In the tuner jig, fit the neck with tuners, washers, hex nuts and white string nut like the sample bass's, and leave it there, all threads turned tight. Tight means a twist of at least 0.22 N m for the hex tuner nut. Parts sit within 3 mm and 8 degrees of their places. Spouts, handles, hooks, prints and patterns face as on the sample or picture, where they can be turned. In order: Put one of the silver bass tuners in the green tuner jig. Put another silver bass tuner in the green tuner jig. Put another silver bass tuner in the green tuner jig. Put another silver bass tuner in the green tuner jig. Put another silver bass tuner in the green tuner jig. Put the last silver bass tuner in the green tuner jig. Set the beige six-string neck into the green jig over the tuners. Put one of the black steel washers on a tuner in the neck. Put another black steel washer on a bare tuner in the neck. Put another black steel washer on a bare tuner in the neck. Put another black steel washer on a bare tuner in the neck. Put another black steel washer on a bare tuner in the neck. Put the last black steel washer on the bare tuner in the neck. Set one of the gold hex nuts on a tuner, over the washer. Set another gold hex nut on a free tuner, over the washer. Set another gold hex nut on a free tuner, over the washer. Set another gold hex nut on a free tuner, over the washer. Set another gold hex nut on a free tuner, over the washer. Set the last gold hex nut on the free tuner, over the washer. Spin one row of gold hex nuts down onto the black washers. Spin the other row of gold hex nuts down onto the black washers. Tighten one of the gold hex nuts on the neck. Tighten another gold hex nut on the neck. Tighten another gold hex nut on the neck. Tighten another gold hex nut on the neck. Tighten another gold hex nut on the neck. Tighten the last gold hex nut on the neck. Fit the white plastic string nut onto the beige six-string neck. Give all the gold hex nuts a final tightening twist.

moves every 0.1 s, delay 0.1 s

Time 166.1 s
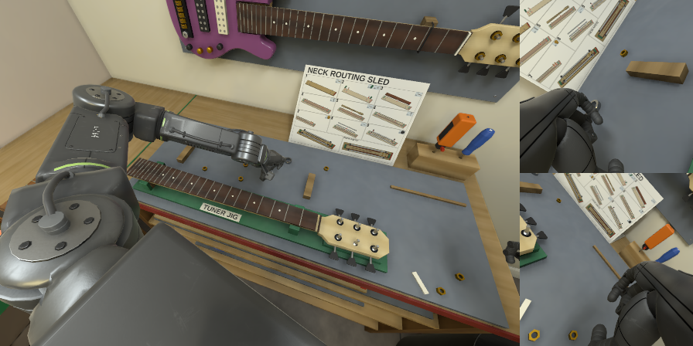C552 R623608274500600500508500600018t514518590i514561591m505536562r492534555l482533550e618552177 L508636358498600499430498428029t513489591i513432591m505464562r492467555l482467550e426561333 E533552

L446505563501488499500
L446505563501488500500
L446504563501489500500
L446504563501489500500e502496502
L446504563501489499500
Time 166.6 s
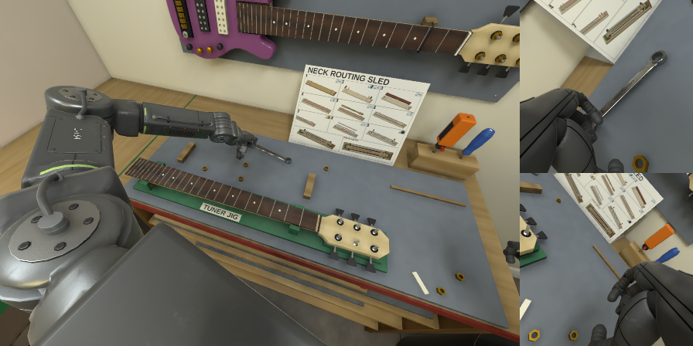C552 R623608274500600500508500600018t514518590i514561591m505536562r492534555l482533550e618552177 L486639384499600499443499418029t513489591i513432591m505464562r492467555l482467550e418560329 E533552

L447505562501488499500
L450507559501489499500
L455508554501490500500
L469511537501493500500
L483512520
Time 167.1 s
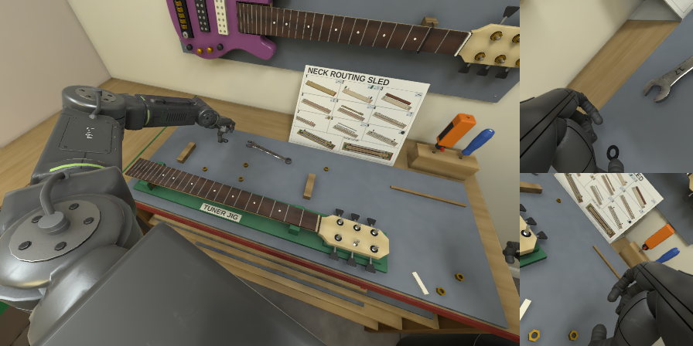C552 R623608274500600500508500600018t514518590i514561591m505536562r492534555l482533550e619552177 L466642409501600499456499410029t513489591i513432591m505464562r492467555l482467550e422561331 E533552

L495510506
hold
hold
hold
hold
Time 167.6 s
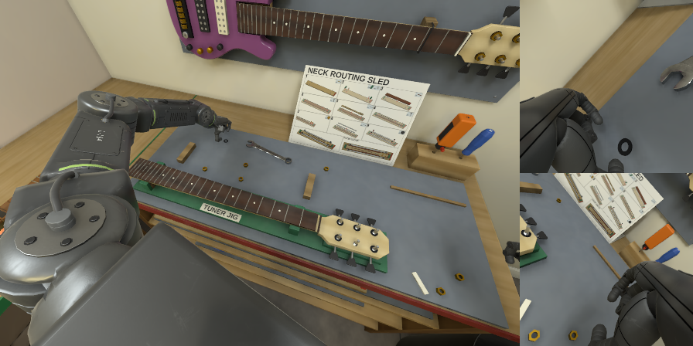C552 R623608274500600500508500600018t514518590i514561591m505536562r492534555l482533550e618552177 L463645412500600500458500409029t513489591i513432591m505464562r492467555l482467550e426564332 E533552

hold
hold
L501499498
hold
L501499498
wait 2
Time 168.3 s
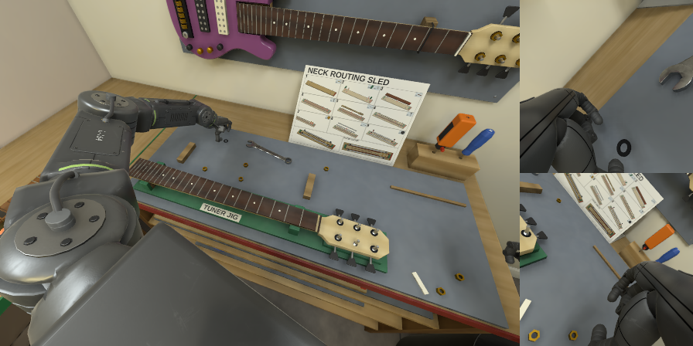C552 R623608274500600500508500600018t514518590i514561591m505536562r492534555l482533550e618552177 L464645412500600500458500409029t513489591i513432591m505464562r492467555l482467550e426564332 E533552

hold
L500506498t500495500i500505501
L501512498
L501516499i500505500
L500515499t501497500i501505500
L500512499i501505500
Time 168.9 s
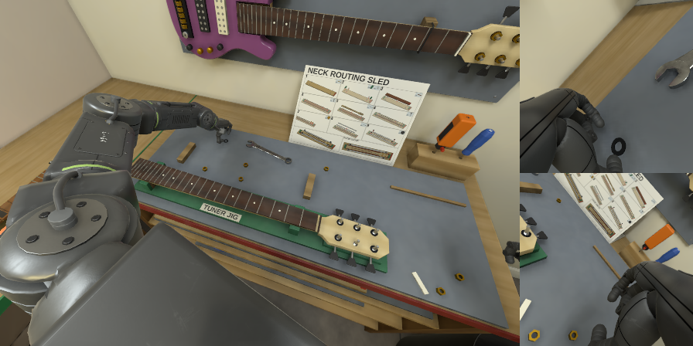C552 R623608274500600500508500600018t514518590i514561591m505536562r492534555l482533550e618552177 L464648412500600500458500409022t513485591i513437592m505464562r492467555l482467550e427566333 E533552

L500509499i501505500
Lt500498500i500505500
Lt500496500i500505500
Lt500496500i500505500
Lt501496500i501505500
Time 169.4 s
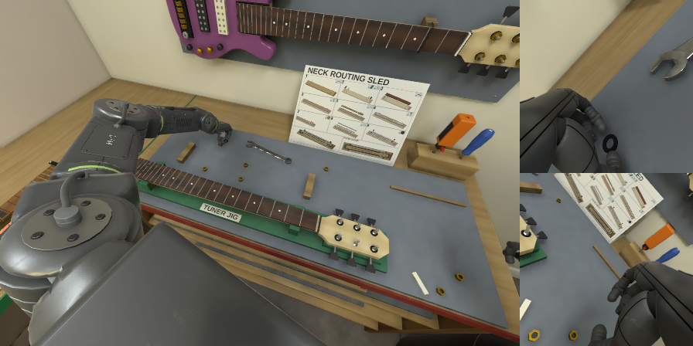C552 R623608274500600500508500600018t514518590i514561591m505536562r492534555l482533550e618552177 L464652412500600500458500409014t514481591i514445592m505464562r492467555l482467550e429569333 E533552

Lt501496500i501505500
Lt501496500i501505500
Lt500496500i500505501
Lt500500499i500501500
Lt500497498i500503498m500500499r500500499l500500499
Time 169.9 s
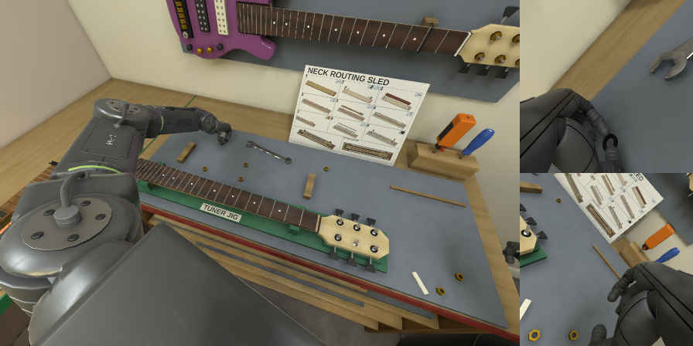C552 R623608274500600500508500600018t514518590i514561591m505536562r492534555l482533550e618552177 L464652412500600500458500409007t514477591i515450592m505464562r492467555l482467550e429569333 E533552

L499501498i501504497m500500497r500500497l501500498
Lt501495498i501505498
Lt500496498m500500497r500500497l501500498
Lm500500497l500500498
L500497499r500500498l500500498
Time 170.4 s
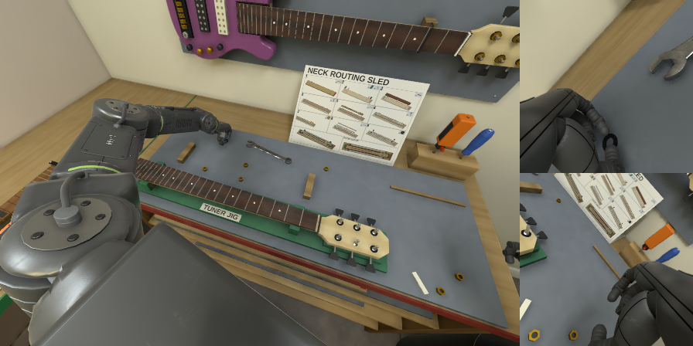C552 R623608274500600500508500600018t514518590i514561591m505536562r492534555l482533550e618552177 L464652412500600500458500409007t515476591i515450592m505464559r492467552l483467547e429568333 E533552

L500491499m500500497r500500498l500500498
L506484492500502500500
L517477479500504500500
L530476463500506500500m500499499r500499499l500499499e482475497
L542479451500508500500
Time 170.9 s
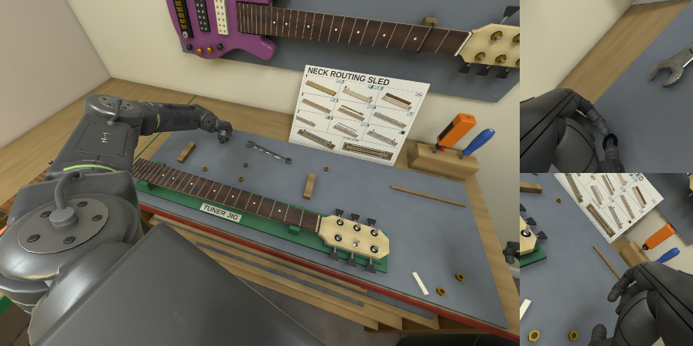C552 R623608274500600500508500600018t514518590i514561591m505536562r492534555l482533550e618552177 L466648410500600500456500410006t515476591i515450592m505464555r492467550l482467545e426565332 E533552

L549484443500509500500
L553487439500510500500
L554487438500510500500i501506497r500499499l500499500
L554487438500510499500
L554488438500510499500e507500504
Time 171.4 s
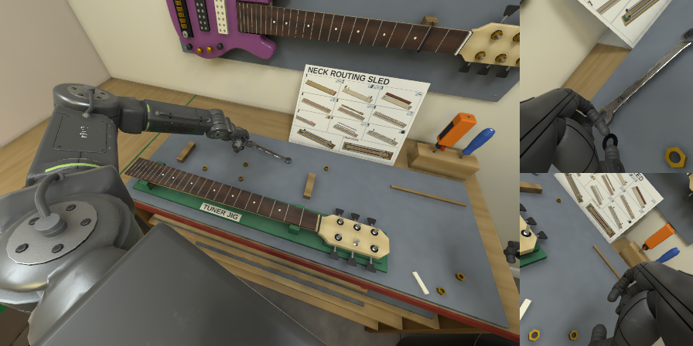C552 R623608274500600500508500600018t514518590i514561591m505536562r492534555l482533550e618552177 L485641389499600500446500416007t515476591i515450592m505463554r492466549l482466544e420559330 E533552

L554488438499511499500
L554488438499511500500
L553488438499511500500
L553488438500510500500
L552488439500510499500e535505514
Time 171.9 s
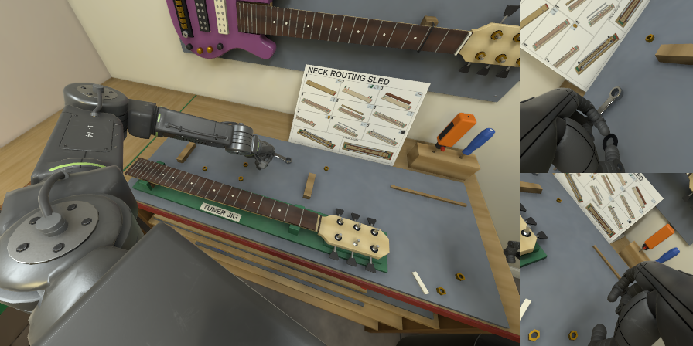C552 R623608274500600500508500600018t514518590i514561591m505536562r492534555l482533550e618552177 L507636364500600500434500425007t515476591i515450592m505463554r492465548l482465544e424560332 E533552

L552488439500510499500e540507514
L552488439499510500500e546507514
L553488439499511500500e550507513
L553488439499511500500e557509510
L552488439500510499500e561508507
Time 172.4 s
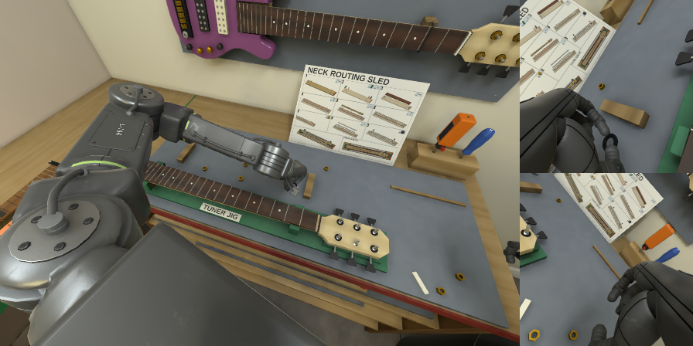C552 R623608274500600500508500600018t514518590i514561591m505536562r492534555l482533550e618552177 L529632340500600500424500435007t515476591i515450592m505463554r492465548l482465544e440563338 E533552

L552488439500510499500e563507504
L552488439500510499500e567507499
L552488439500510500500e569507494
L550490441500510500500e568505489
L547493444500509500500e564505485
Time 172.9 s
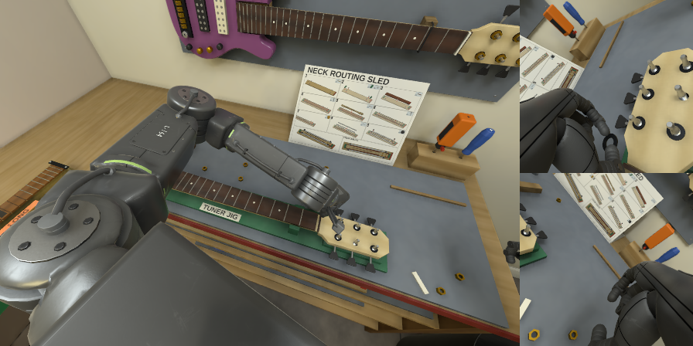C552 R623608274500600500508500600018t514518590i514561591m505536562r492534555l482533550e618552177 L551627315500600500415500447007t515476591i515450592m505463554r492465548l482465544e466566340 E533552

L537499456499508500500e550505485
L522505473
L508507488
L500506497
L498503500500500499500
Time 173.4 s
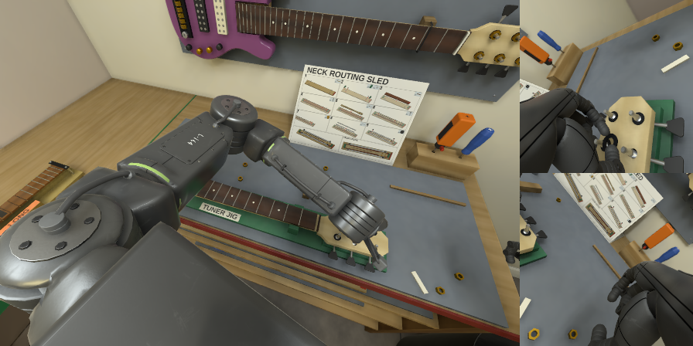C552 R623608274500600500508500600018t514518590i514561591m505536562r492534555l482533550e618552178 L565627299499600500411499455007t515476591i515450592m505463554r492465548l482465544e484569335 E533552

hold
hold
L499499499
L498500499
L498505500502500499500
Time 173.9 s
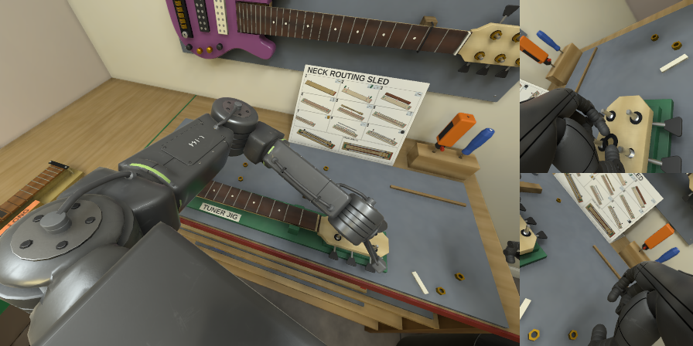C552 R623608274500600500508500600018t514518590i514561591m505536562r492534555l482533550e618552178 L565628299500600500411500455007t515476591i515450592m505463554r492465548l482465544e485569335 E533552

L498511501504500499500
L498514501
L498514501
L499512500
L499511500
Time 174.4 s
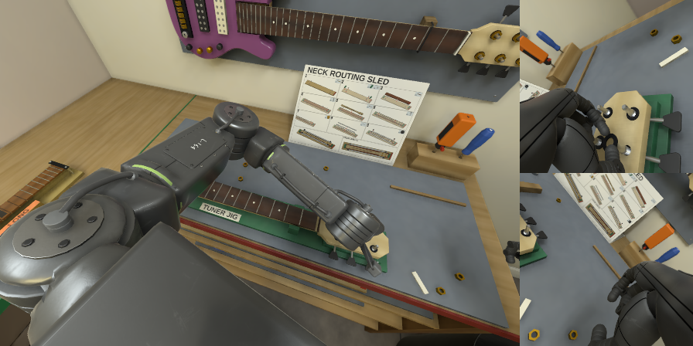C552 R623608274500600500508500600018t514518590i514561591m505536562r492534555l482533550e618552178 L565632299500600503411502455007t515476591i515450592m505463554r492465548l482465544e485572334 E533552

L499512500
L498512500
L498512500
L498510499
L499508499
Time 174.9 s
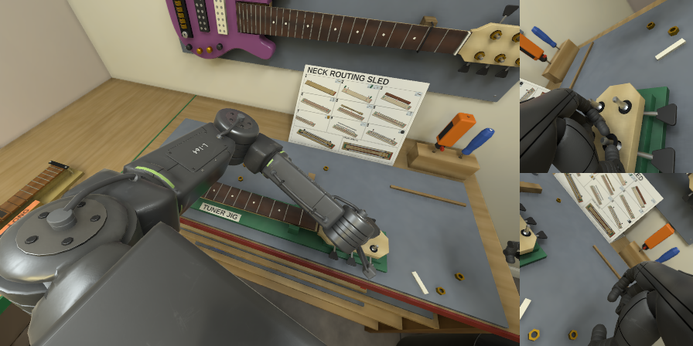C552 R623608274500600500508500600018t514518590i514561591m505536562r492534555l482533550e618552178 L565637300500600503411502455007t515476591i515450592m505463554r492465548l482465544e485575333 E533552

hold
L499501500
Lt499497499i501507496r499499500
hold
hold
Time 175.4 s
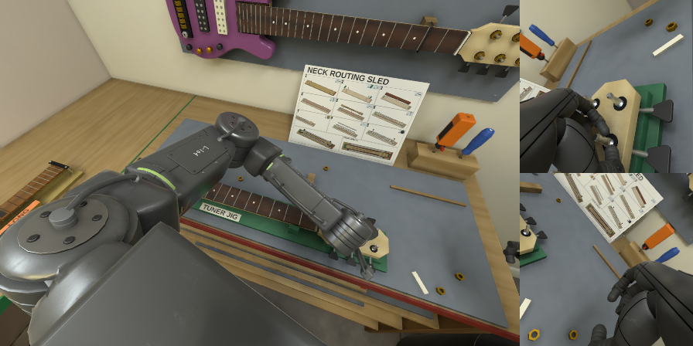C552 R623608274500600500508500600018t514518590i514561591m505536562r492534555l482533550e618552178 L565639300500600503411502455007t515476591i515450592m505463554r492465548l482465544e485576332 E533552

hold
hold
L497500500
hold
hold
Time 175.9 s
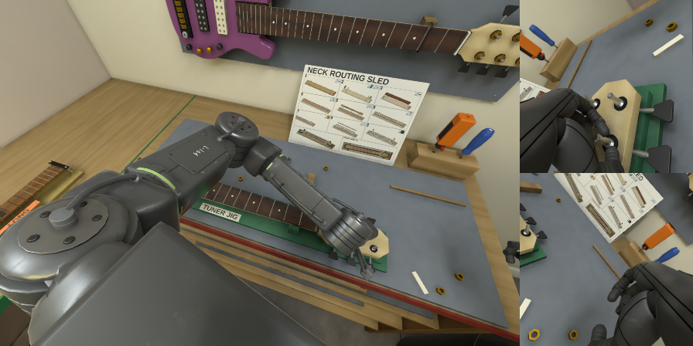C552 R623608274500600500508500600018t514518590i514561591m505536562r492534555l482533550e618552178 L565639300501600503411502455007t514476592i515451592m505463554r491464548l482465544e485576332 E533552

hold
Lt500498499i500503499
Lt500500501i500501500
Lt500501500i500499500
Lt500502500i500498500
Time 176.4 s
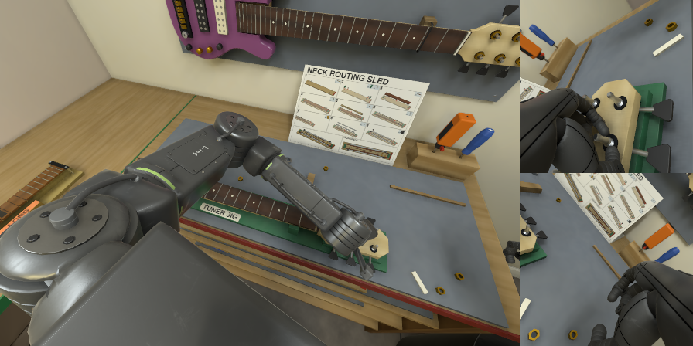C552 R623608274500600500508500600018t514518590i514561591m505536562r492534555l482533550e618552178 L565639300500600503411502455007t514476592i515450592m505463554r491464548l482465544e484576333 E533552

L498495500t500504500i500497500e501494502
L498487501t500504500i500497500
L499474505t499508499i499490499m500501503r500501502l500500501
L498466512t497511499i498486499m500500505r500501504
L498474532500501500500t499507499m500500505r500500503l501502503
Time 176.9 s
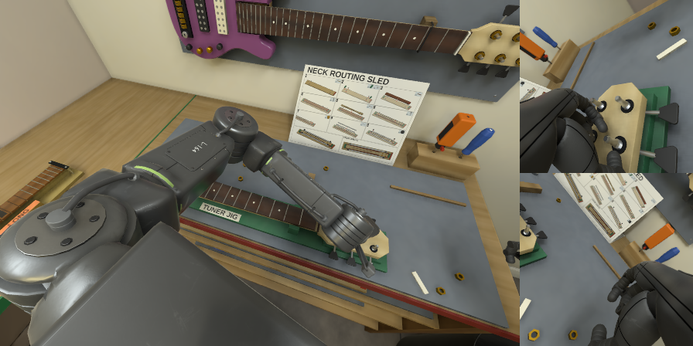C552 R623608274500600500508500600018t514518590i514561591m505536562r492534555l482533550e618552178 L565634300501600503411502455018t514483591i515442591m505463556r491465550l482465545e484574333 E533552

L497489552i499494500m500500504r500499503l500501503e475481513
L496503568499502500500t501500500m500500503r500500502e471485512
L496509575e473486510
L496511576499502500500r500500501l500500501
L496512576499502500500r500500501
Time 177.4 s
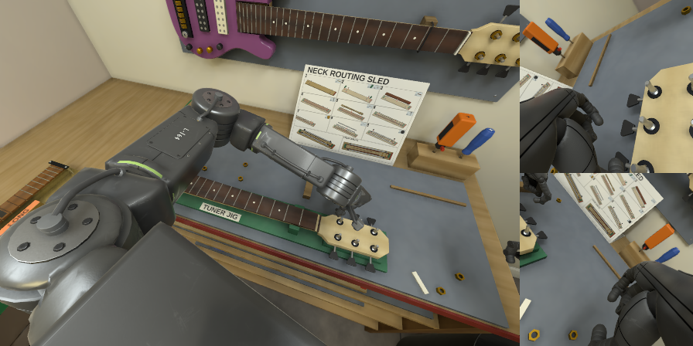C552 R623608274500600500508500600018t514518590i514561591m505536562r492534555l482533550e618552177 L564632323500600502410501457027t513488591i513434591m505463562r491465553l481466548e475566338 E533552

L496512576
L496512576499501499500r500501501l501500501
L496512576500501499500
L496512575500502499500
L497513571r500501501l500501501
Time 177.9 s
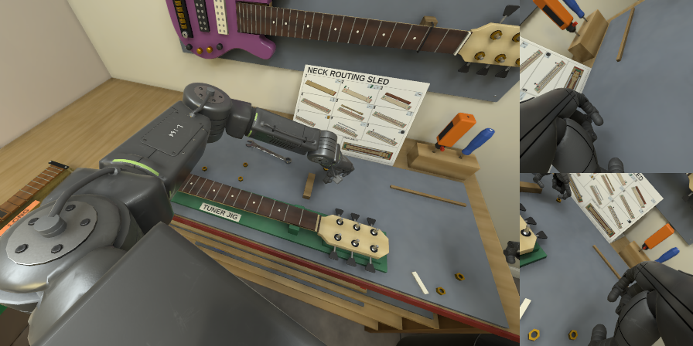C552 R623608274500600500508500600018t514518590i514561591m505536562r492534555l482533550e618552177 L563637354500600500409500459027t513488591i513434591m505463562r491466555l482466549e471564339 E533552

L497515563500501500500
L498515543
L498515522
hold
hold
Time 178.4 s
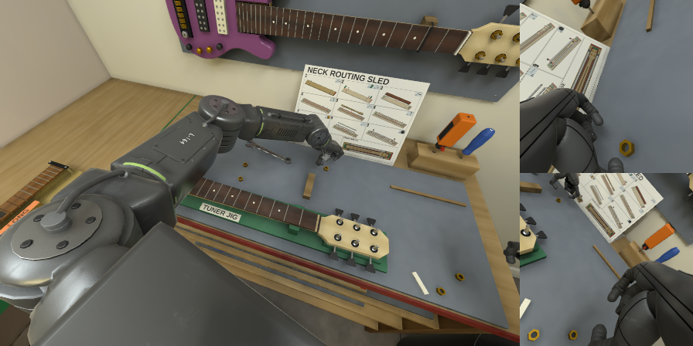C552 R623608274500600500508500600018t514518590i514561591m505536562r492534555l482533550e618552177 L562643374500600500408500461027t513488591i513434591m505463562r491467556l482467550e478569336 E533552

hold
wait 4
L499500498
hold
hold
L499506497500501499500t500495500i500505500
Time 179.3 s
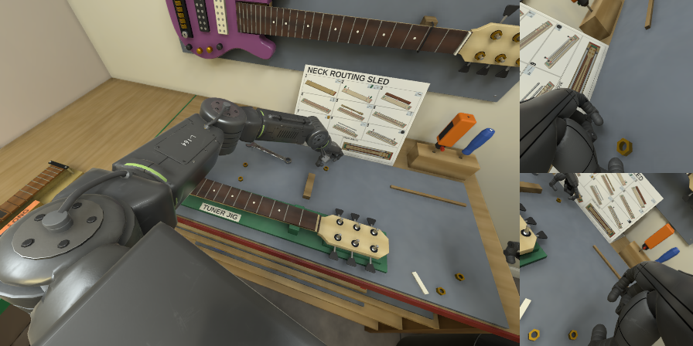C552 R623608274500600500508500600018t514518590i514561591m505536562r492534555l482533550e618552177 L562644374500600500408500460027t513488591i513434591m505463562r491467556l482467550e478571336 E533552

L499513496
L499517496i500505500
L499516497500501499500t500498500i500505500
L499512498i501505500
L499508499t501498500i501505500
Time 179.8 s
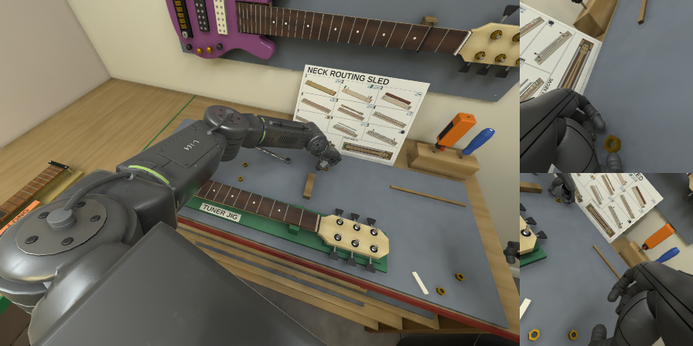C552 R623608274500600500508500600018t514518590i514561591m505536562r492534555l482533550e618552177 L562650373501600500408500462019t513483591i514441591m505463562r491467556l482467550e479574335 E533552

Lt501496500i501505500
Li501505500
Lt500496499i500505500
Lt500496499i500505500
Lt500496500i500505500
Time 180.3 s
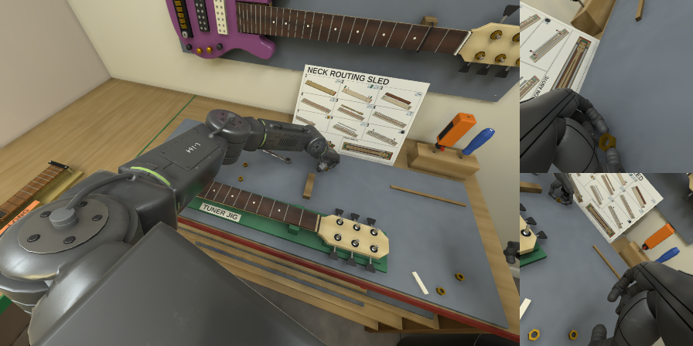C552 R623608274500600500508500600018t514518590i514561591m505536562r492534555l482533550e618552177 L562651373501600500408501462010t514478590i515448592m505463562r491467556l482467550e480576334 E533552

Lt500497500i500505500
Lt500500499i500502499r500500499
L498500499t501497498i501503497m500500498r500500498l501500498
Lm500500497r500500497
Lt501495499i501505498l501500498
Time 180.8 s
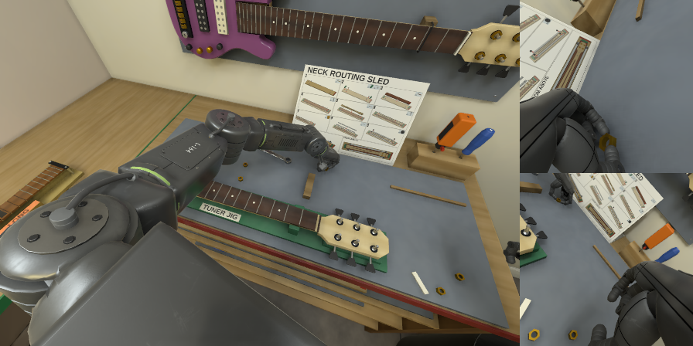C552 R623608274500600500508500600018t514518590i514561591m505536562r492534555l482533550e618552177 L562651373501600500408501462007t515476590i515450591m505463561r491467554l482467549e480576334 E533552

L498496499t500497499m500500497r500500498l501500498
L498490499r500500498e499491503
L498481490m500500497r500500498l500500498
L497472474500499500500
L494468454500498501500m500500498r500500498l500499498
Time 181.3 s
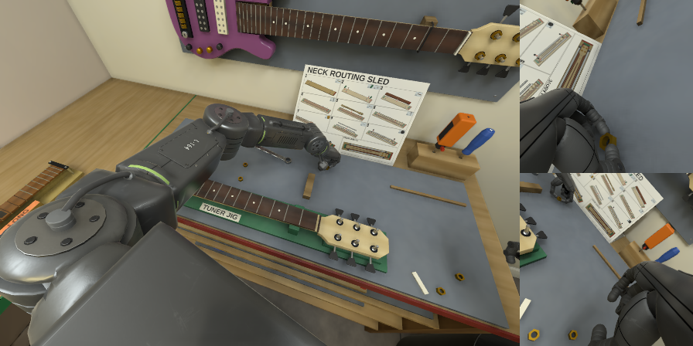C552 R623608274500600500508500600018t514518590i514561591m505536562r492534555l482533550e618552177 L562648372501600500408501462006t515475591i515450592m505463556r492467551l482467546e479573335 E533552

L492468436
L491470425499497500500
L491470420499497500500
L491471419499497500500t499497498m500500499r500499499l500499499
L492471420500497500500
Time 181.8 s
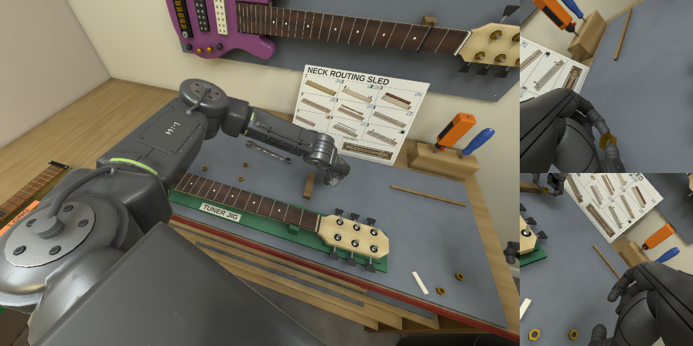C552 R623608274500600500508500600018t514518590i514561591m505536562r492534555l482533550e618552177 L560636346500600500409500459006t515475591i515450592m505463555r492467550l482466545e470563340 E533552

L492473422500497500500e504497500
L493476425500497500500
L494485439r500499499
L495497462
L497505482
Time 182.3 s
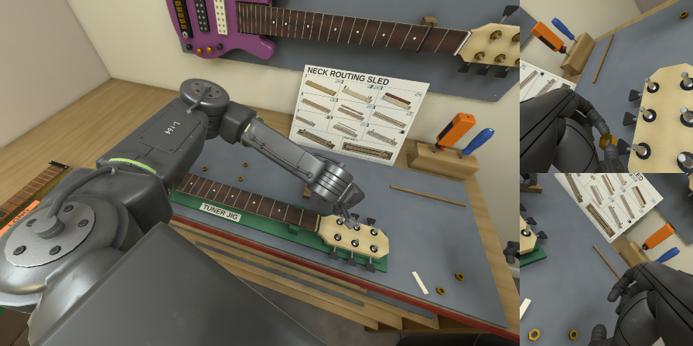C552 R623608274500600500508500600018t514518590i514561591m505536562r492534555l482533550e618552178 L558627317500600501411501455006t514475590i515450592m505463554r492465548l482465544e471562340 E533552

hold
hold
hold
hold
L499505500499500497500
L500511501498500495500
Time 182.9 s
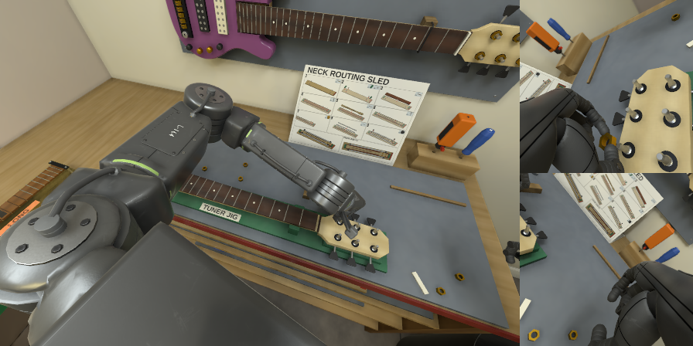C552 R623608274500600500508500600018t514518590i514561591m505536562r492534555l482533550e618552177 L558628314500600500411500455006t514475590i515450592m505463554r492465548l482465544e472564339 E533552

L500514501498500495500
L499513501
L499511500
L499510499
L499510499
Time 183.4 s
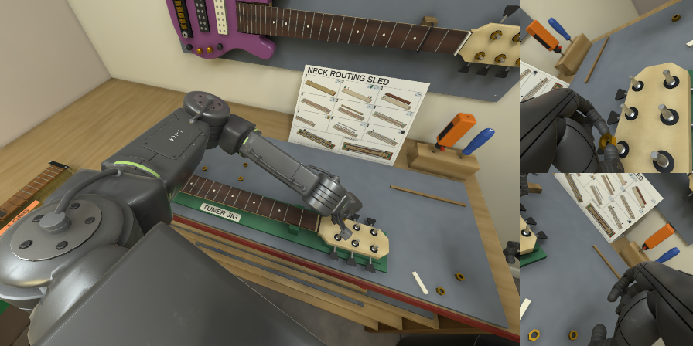C552 R623608274500600500508500600018t514518590i514561591m505536562r492534555l482533550e618552177 L558633314505600498411503455006t514475590i515450592m505463554r492465548l482465544e470569338 E533552

L498509499
L498508500
L498507500
Le502500500
hold
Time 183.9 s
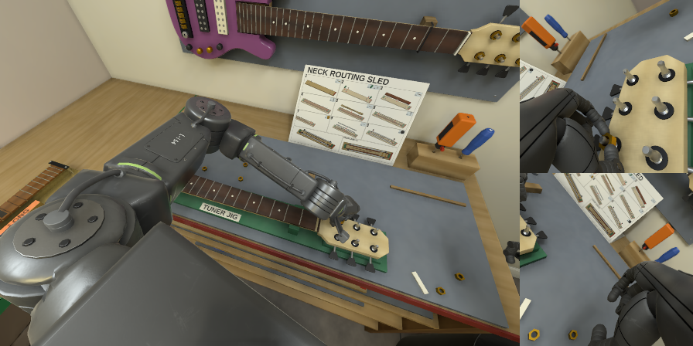C552 R623608274500600500508500600018t514518590i514561591m505536562r492534555l482533550e618552177 L558637314505600498411504455006t514475590i515450592m505463554r492465548l482465544e470571338 E533552

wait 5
L499499500
hold
hold
Lt500499499i500503498
L499500500t500500499i500501500
Lt500501500i500499500
L499499500t500502500i500498500
L498493500t500502500i500497500
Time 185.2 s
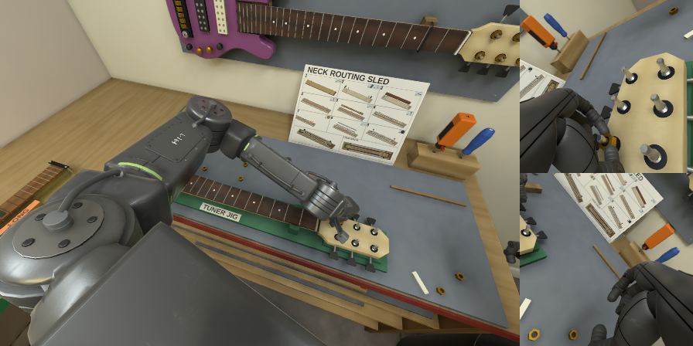C552 R623608274500600500508500600018t514518590i514561591m505536562r492534555l482533550e618552177 L558638314505600498411504455007t514476590i515449593m505463554r492465548l482465544e471571338 E533552

L496486502t500503500i500497500
L486481511500499500500t499508500i499490499m500500503r500500502l500501502
L473482523t498512501i498486499m500500505r500500503l500501503
L457490537500499501500t499508500m500500505r500501503e451481507
L445500547500499501500m500500505r500502503e440484503
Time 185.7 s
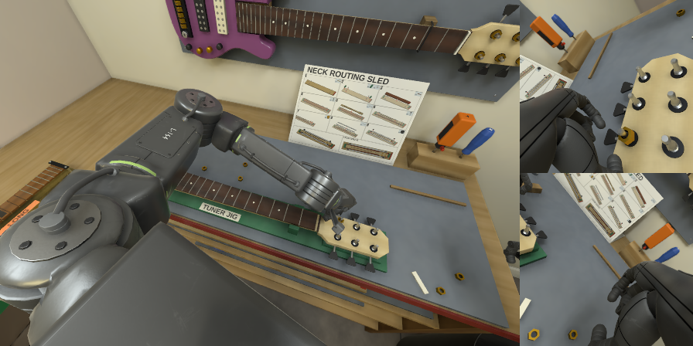C552 R623608274499600500508500600018t514518590i514561591m505536562r492534555l482533550e618552178 L553632319505600499411504454025t513487591i514436592m505463558r492465550l482466546e466567339 E533552

L438508554500498501500r500502503l500500501e435483499
L435512556500498501500l500500501
L435512557501498502500m500500501l500500501
L435512556r500499502l501501503
L435512556501499502500
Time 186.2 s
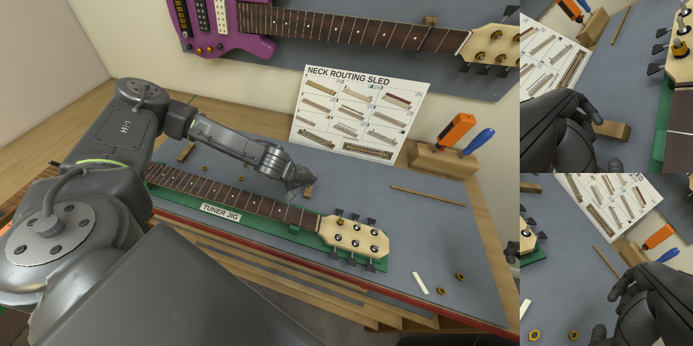C552 R623608274500600500508500600018t514518590i514561591m505536562r492534555l482533550e618552177 L529636341503600499412502453028t513488590i513433592m505463562r492467554l482467548e441561338 E533552

L435512556500498501500l500500501e462484487
L436512557501498501500l500500501e469485488
L436512557501498501500e473490488
L438511556501498502500e477499488
L441510552e481504489
